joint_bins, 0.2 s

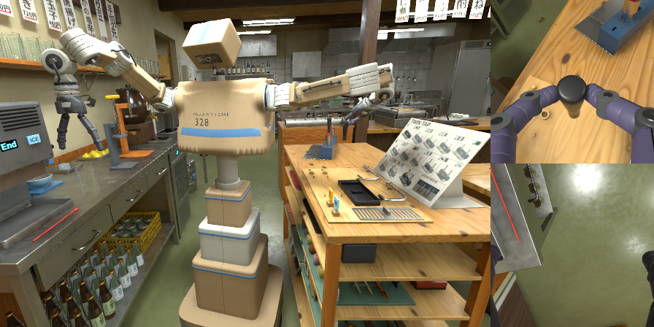R joints 129 6 -143 50 -83 58 29, 489 -283 1140, 0 0 -100, 0 100 0, 126, tips 0 -74 146, 0 74 147. L joints 110 55 69 105 54 50 36, -194 533 1105, -59 -49 -65, -63 77 0, 18, tips 0 18 145, 0 -17 146. Torso joints 528. Base. Camera 1057 410 1296, -91 -28 -30, -28 96 -4

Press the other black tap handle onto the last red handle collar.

128 128 128 128 128 128 128 255 128 128 128 128 128 128 127 146 111 122 128 105 96 7 128 128 128 128 128 128 128 128 128 128
